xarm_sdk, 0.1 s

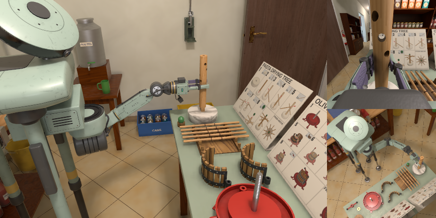R 801 281 191, 98 -20 1, -20 -98 0, 34. Base. Camera 302 -783 648, 22 86 -45, 96 -28 -5
arm.set_servo_cartesian([801.2, 280.8, 191.0, -23.9, -89.4, -167.5])
arm.set_gripper_position(241)
base.move(0.0, 0.0, 0.0)

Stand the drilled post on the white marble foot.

arm.set_servo_cartesian([801.2, 280.8, 179.0, -36.5, -89.4, -154.9])
arm.set_gripper_position(0)
base.move(0.0, 0.2, 0.0)
